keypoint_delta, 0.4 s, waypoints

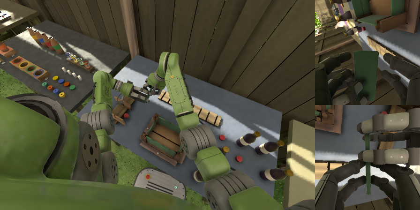R -35 598 462, -32 93 20, -90 -36 23, 2, tips 19 -8 145, 18 10 144, -18 10 144, -18 -8 143. L -58 624 424, 90 37 -22, -25 87 42, 56, tips 18 35 147, 18 -37 147, -18 -38 146, -18 35 147. Base. Camera 807, 0 85 52, 100 0 0

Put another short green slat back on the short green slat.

R510502501497499502505502500t500521488i500473485m500475486r500523487 L500500500498503502501496498t500501500i500500500m500502500r500501500 B500500500
